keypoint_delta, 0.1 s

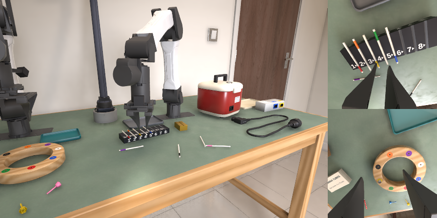R -399 159 479, -3 100 -3, 93 4 38, 75. L -69 229 603, 0 100 -8, 100 0 0, 22. Camera 276, 0 27 96, 100 0 0

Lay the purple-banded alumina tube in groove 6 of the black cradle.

R500500500500500500500500500 L494500482497500493500501513
